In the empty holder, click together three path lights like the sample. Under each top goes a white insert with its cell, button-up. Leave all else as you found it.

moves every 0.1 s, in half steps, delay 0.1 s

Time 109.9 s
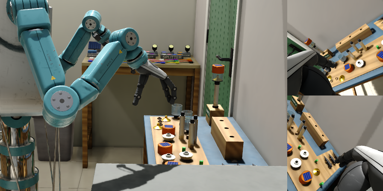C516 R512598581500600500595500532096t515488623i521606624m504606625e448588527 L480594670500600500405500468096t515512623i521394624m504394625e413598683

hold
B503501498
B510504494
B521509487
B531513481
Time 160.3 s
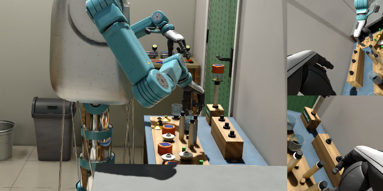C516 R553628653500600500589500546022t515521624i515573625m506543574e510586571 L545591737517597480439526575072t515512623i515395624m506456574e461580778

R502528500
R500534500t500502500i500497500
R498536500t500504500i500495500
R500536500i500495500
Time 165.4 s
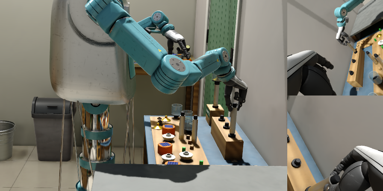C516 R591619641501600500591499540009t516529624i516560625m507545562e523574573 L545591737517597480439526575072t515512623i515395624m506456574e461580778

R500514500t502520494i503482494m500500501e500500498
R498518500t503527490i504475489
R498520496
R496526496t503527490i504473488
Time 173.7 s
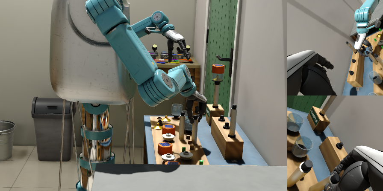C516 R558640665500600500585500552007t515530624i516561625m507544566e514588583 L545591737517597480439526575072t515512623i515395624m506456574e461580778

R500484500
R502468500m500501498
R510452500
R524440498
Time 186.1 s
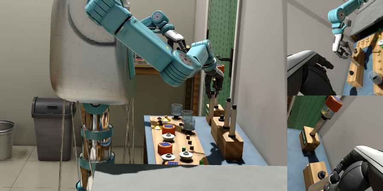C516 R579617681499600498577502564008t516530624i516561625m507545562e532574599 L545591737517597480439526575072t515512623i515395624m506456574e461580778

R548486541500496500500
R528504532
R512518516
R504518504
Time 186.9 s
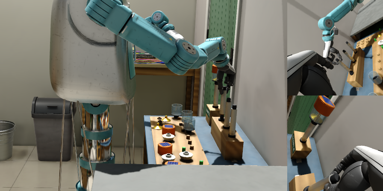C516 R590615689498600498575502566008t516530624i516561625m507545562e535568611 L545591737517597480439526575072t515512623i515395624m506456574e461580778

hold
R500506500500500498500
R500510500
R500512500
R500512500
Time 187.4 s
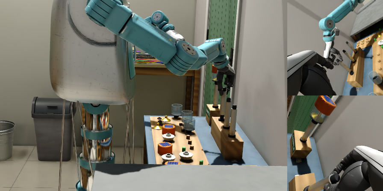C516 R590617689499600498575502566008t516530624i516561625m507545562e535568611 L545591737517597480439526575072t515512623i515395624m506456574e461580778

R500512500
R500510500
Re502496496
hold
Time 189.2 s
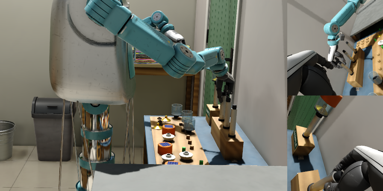C516 R590624689500600500575500566007t517531624i517561625m507545562e533571612 L545591737517597480439526575072t515512623i515395624m506456574e461580778

hold
hold
hold
hold
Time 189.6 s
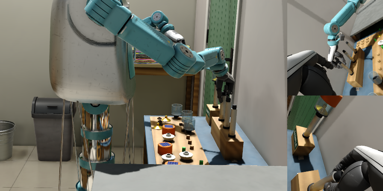C516 R590624689500600500575500566007t517531624i517561625m507545562e533571612 L545591737517597480439526575072t515512623i515395624m506456574e461580778

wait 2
R498512496
R498508498t502521493i503480492
R500502498t501507498i501493498
R500498500t500499500i499500500
R500498502t500499500i499501500
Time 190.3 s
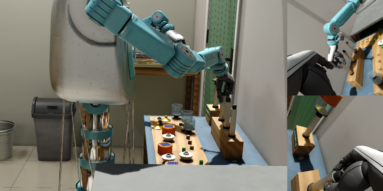C516 R590624689499600499575501566007t517531624i518561625m507545562e533571612 L545591737517597480439526575072t515512623i515395624m506456574e461580778

R500496502t500499500i499502500
Rt500499500i500502500
Rt500495500i500506500m500500502
Rt499493500i499508500m500499506
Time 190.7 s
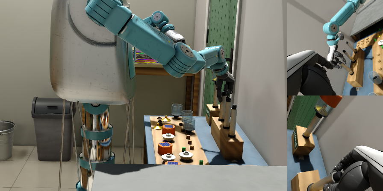C516 R590623689499600498575502566011t517528624i517564626m507545562e533570612 L545591737517597480439526575072t515512623i515395624m506456574e461580778

Rm500498507
Rt499497500m499498508
R500492500i499501500m499500506 L500504500500498500500t500495502i500511502
R500480500m500501505 L502512502502494502500t500489502i500517502
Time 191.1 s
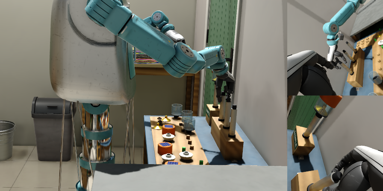C516 R590623689499600498575502566020t516522624i516571626m507543569e533570612 L545591737517597480439526575072t515512623i515395624m506456574e461580778

R500460500m500500502 L506528504504488504500t500489501i500516501
R500440500m500500502 L510544506504480504500t500488500i500504500
R496432486500498498500 L510556510506472506500i500499500
R484434462502496498500 L510568512508468508500t500494501i500508500m500500499
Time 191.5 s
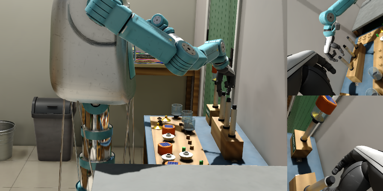C516 R590615689499600499575501566021t515522624i515572626m506543574e535568611 L546597738516597484432523570051t515500625i515411626m506456574e459582776

R471446438504496498500e503498416 L508574514508466508500t500499500i500502500m499500500
R463464418504496496500e491506396 L506576516506464510500t500493500i500504500m500500499
R457478405504494496500e477510390 L502576518506462510500t501483499i501511500m500500497
R457482403506494496500e467508388 L500576520506464510500t500499500i500499500m501500500
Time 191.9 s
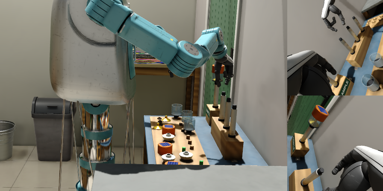C516 R585604677502600501573498568021t515522624i515572626m506543574e536567595 L548612741512599492416515551045t515494625i515414626m506456574e455587769

R457482403506494496500 L500576522506464510500m500500501
R455480403506494496500 L500576522506464512500t499509500
R455480403504494496500 L500572516504468510500
R457482403504494496500 L500566510502472508500e499526450
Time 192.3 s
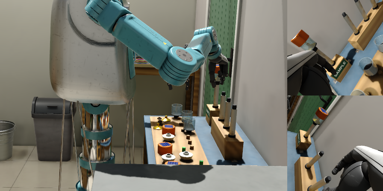C516 R576599657507600506570491571021t515522624i515572626m506543574e527568571 L547628746505600498404506527042t515492625i515414626m506456574e452592760

R457482401506494496500 L500554506502478508500e503522456
R457484401506494496500 L500538502502484506500
R457486403506494496500 L500522500502492502500
R457488403506494496500 L500510500
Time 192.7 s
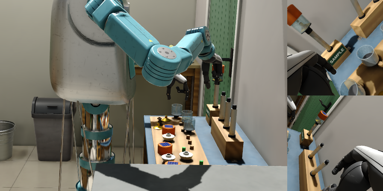C516 R567595636510599510566486573021t515522624i515572626m506543574e513563550 L547640747500600499401500511044t515494625i515413626m506456574e452597751

R457488403506494496500
R457490403506494498500
R459492401506494498500
R459494403506494496500
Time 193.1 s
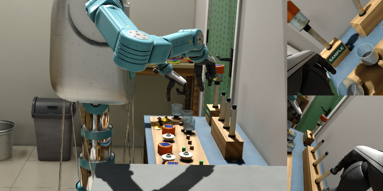C516 R557592616513598515562480576021t515522624i515572626m506543574e493548533 L547641747500600500400500510044t515494625i515413626m506456574e452597750

R463494412504494496500
R469496424504496498500
R477496442504498498500
R484498460502498498500
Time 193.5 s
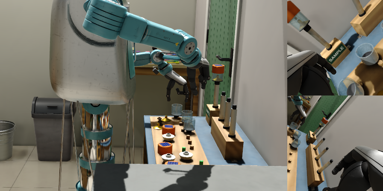C516 R550591597515597519559476577021t515522624i515572626m506543574e476528527 L547641747500600500400500510044t515494625i515413626m506456574e452597750

R492500478
R496502492
R498500498
hold
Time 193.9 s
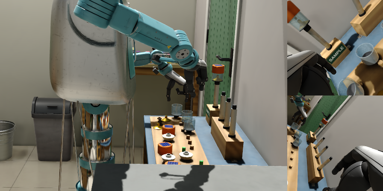C516 R547591591516597520558474577021t515522624i515572626m506543574e472522527 L547641747500600500400500510044t515494625i515413626m506456574e452597750

hold
L500508498500498500500
L500516498
L500526498
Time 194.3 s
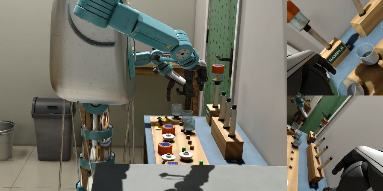C516 R547591591516597520558475577021t515522624i515572626m506543574e472522527 L547642747500600500400500509044t515494625i515413626m506456574e452597750

L500532500t500498500i500501500
L500534500t500496500i500503500
L500532500
L500526500t500496500i500504500
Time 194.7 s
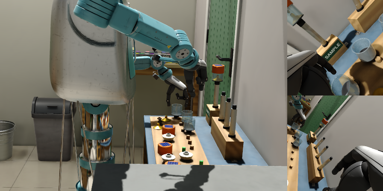C516 R547591591516597520558475577021t515522624i515572626m506543574e472522527 L547648747500600500400500509042t515492625i515414626m506456574e452598748

L500518500i500504500
L500508500t500497500i500504500
Lt500497500i500504500
Lt500497500i500505500
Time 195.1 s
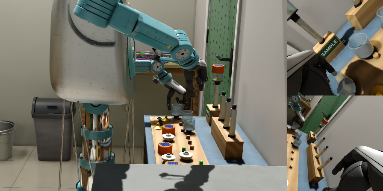C516 R547591591515597520558475577021t515522624i515572626m506543574e472522527 L547652747500600500400500509036t515489625i515418626m506456574e452598748

Lt500497500i500505500
Lt500496500i500505500
Lt500496500i500506500
Lt500498499i500504499
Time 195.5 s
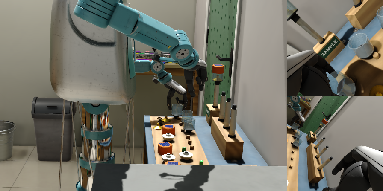C516 R547591591515597520558475577021t515522624i515572626m506543574e472522527 L547652747500600500400500509031t515486625i515424626m506456574e452598748

Lt501493499i501508498m500500498
L500498500t501488498i501512497m500500497
L500484500t501486498i501512498m500500497
L500468498t501485498i501513498m500500497
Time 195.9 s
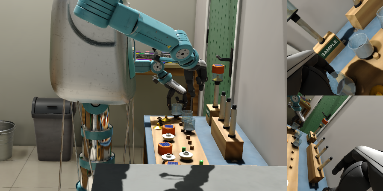C516 R547591591515597520558475577021t515522624i515572626m506543574e472522527 L547652747500600500400500509029t515485624i515426625m506456572e452598748

L508450488500502500500m500500497
L520436476500504500500m500500497
L537430458500508500500m500500497
L549428443500510500500
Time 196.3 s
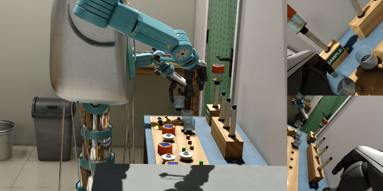C516 R547591591516597520558475577021t515522624i515572626m506543574e472522527 L550640744500600500401500511029t515485624i515425625m506456568e454598749

L555426437500510500500m500500497
L557424435500510500500
L555426435500510500500m500500497e592506479
L555426435498512500500e594502473
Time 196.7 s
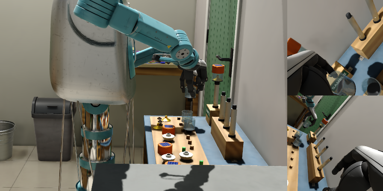C516 R547591591516597520558475577021t515522624i515572626m506543574e472522527 L560627732500600500402500517029t515485624i515425625m506456566e469600748

R500500500502500500500 L555426435498512500500
L555428435500510500500m500499498
L555434429500510500500
L557442423500512500500e592470473
